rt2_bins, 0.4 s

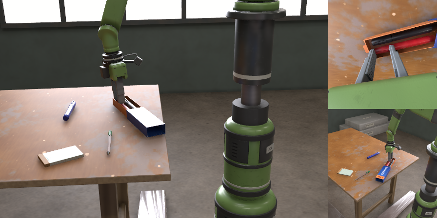R 415 -98 20, -9 -3 -100, -39 92 1, 35. Camera 294 1181 457, -2 -94 -34, -100 3 -2

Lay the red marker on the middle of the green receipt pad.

0 128 128 128 128 128 128 189
